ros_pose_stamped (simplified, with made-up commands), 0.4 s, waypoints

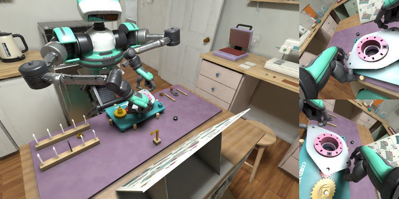R 537 -54 88, -11 4 -99, 44 90 -1, 21, tips 16 22 107, 17 71 107, 6 45 65, -10 42 58, -22 41 53. L 403 78 88, 6 -8 -100, -80 -60 0, 20, tips 16 -22 107, 17 -70 108, 6 -45 64, -10 -42 58, -22 -41 53. Base. Camera 1005 -380 558, -64 52 -57, 61 79 4
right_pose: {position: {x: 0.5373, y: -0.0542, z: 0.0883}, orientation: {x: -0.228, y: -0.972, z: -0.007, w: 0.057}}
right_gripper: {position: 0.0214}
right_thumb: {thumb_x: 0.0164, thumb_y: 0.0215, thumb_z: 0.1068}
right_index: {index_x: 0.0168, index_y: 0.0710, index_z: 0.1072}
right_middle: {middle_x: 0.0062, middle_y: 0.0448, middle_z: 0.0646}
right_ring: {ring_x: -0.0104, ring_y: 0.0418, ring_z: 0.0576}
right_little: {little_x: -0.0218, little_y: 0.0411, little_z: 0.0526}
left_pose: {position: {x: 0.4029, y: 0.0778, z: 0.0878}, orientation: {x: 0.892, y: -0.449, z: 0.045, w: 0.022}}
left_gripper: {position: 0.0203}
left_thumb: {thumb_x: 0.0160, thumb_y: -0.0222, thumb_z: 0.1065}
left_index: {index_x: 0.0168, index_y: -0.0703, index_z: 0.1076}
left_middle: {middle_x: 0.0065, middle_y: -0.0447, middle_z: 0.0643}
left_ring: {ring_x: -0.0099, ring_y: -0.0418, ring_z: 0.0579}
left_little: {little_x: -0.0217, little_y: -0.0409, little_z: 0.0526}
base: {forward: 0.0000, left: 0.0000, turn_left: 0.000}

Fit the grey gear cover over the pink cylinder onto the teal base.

right_pose: {position: {x: 0.5358, y: -0.0518, z: 0.0837}, orientation: {x: -0.228, y: -0.972, z: -0.007, w: 0.057}}
right_gripper: {position: 0.0071}
right_thumb: {thumb_x: 0.0185, thumb_y: 0.0255, thumb_z: 0.1056}
right_index: {index_x: 0.0165, index_y: 0.0688, index_z: 0.1065}
right_middle: {middle_x: 0.0063, middle_y: 0.0448, middle_z: 0.0645}
right_ring: {ring_x: -0.0101, ring_y: 0.0416, ring_z: 0.0577}
right_little: {little_x: -0.0212, little_y: 0.0403, little_z: 0.0533}
left_pose: {position: {x: 0.4033, y: 0.0766, z: 0.0838}, orientation: {x: 0.891, y: -0.452, z: 0.049, w: 0.017}}
left_gripper: {position: 0.0055}
left_thumb: {thumb_x: 0.0170, thumb_y: -0.0243, thumb_z: 0.1053}
left_index: {index_x: 0.0178, index_y: -0.0653, index_z: 0.1059}
left_middle: {middle_x: 0.0065, middle_y: -0.0448, middle_z: 0.0644}
left_ring: {ring_x: -0.0101, ring_y: -0.0416, ring_z: 0.0580}
left_little: {little_x: -0.0214, little_y: -0.0409, little_z: 0.0525}
base: {forward: 0.0000, left: 0.0002, turn_left: 0.000}
